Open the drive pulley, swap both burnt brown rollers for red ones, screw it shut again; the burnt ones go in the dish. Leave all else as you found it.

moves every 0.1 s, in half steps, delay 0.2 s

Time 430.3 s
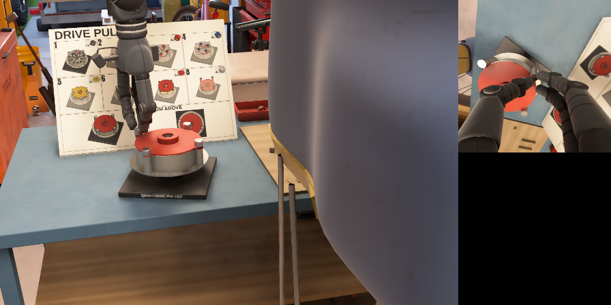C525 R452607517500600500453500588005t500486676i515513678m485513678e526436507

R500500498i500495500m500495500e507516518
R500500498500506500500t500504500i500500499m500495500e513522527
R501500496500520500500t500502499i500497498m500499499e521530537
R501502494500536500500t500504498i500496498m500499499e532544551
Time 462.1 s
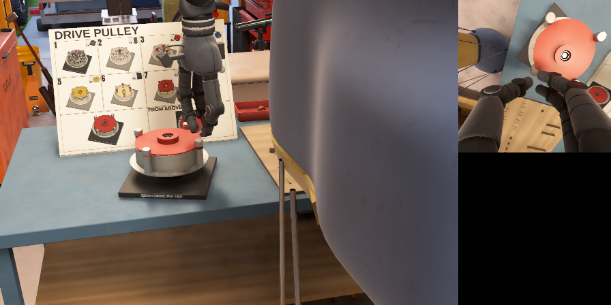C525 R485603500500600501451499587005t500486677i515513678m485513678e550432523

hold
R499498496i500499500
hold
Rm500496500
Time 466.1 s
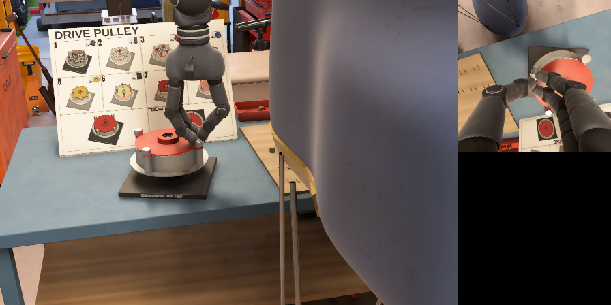C525 R483607501500600500401500512000t500491675i515510678m485505676e573492550

R499504494500518500500t500509496m500496498
hold
hold
R499502496500498498500t500508496
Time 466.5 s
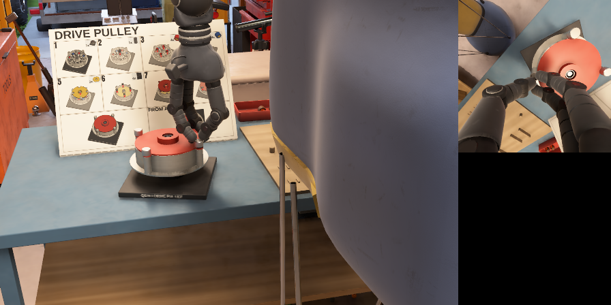C525 R484607501500600500419500559000t500491675i515510677m485504676e574496551

R497500495500492498500t500504498i500494498m500501500e491466496
R496500497500472500500t500498501i500499500m500506502e491458496
R495500497500450500500t500495502i500502500m500508502
R495500497500428500500t500494502i500503501m500507502
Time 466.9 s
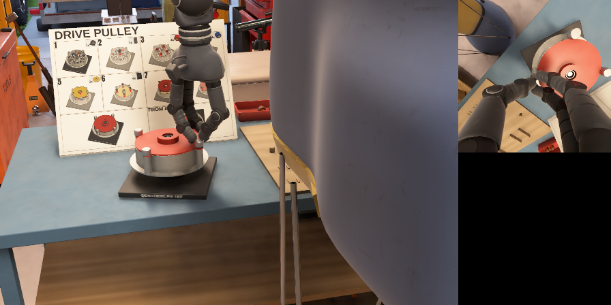C525 R484606501500600500418500557000t500491675i515511677m485504676e573493550

R494500499500412500500t500494502
R492498498498404500500t500494502
R493498496498402500500
R493498494500400500500t500499501e487470493
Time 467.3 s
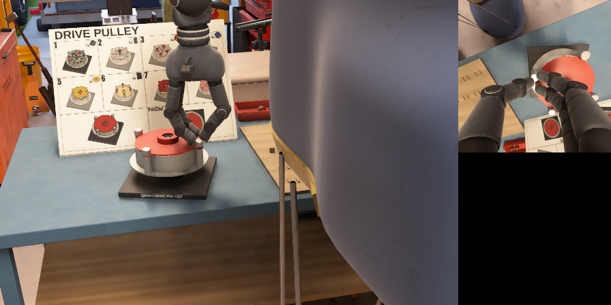C525 R483607501500600501401500512003t500487676i515513678m485512678e571488550

R493498493500400500500t500501500e482464490
R491496492500398500500t500502499e484466491
R496498491500398500500i500499500e487470491
R496498491498398500500t500502499e487472491
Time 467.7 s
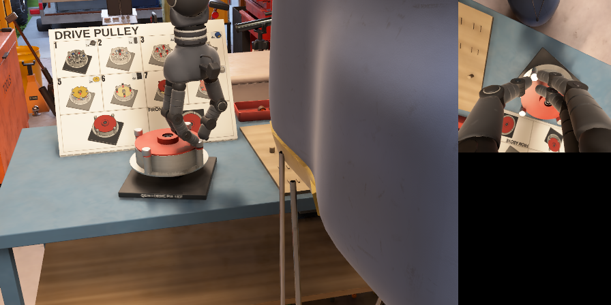C525 R482607501500600500413500450007t500484677i515513678m485512678e568481548

R498498491498398498500e487468491
R498498491500398500500e486468489
R500500490500398500500e486472489
R502498490498398500500e490466490
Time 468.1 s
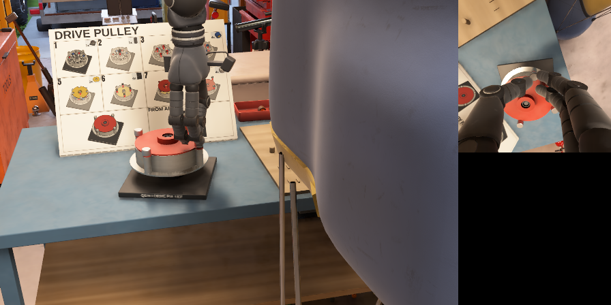C525 R481606499500600500480500402005t500485676i515513678m485513678e565474546

R502498490498398500500
R504498493500398500500
R506498493500398500500
R505498495498398500500e489464485
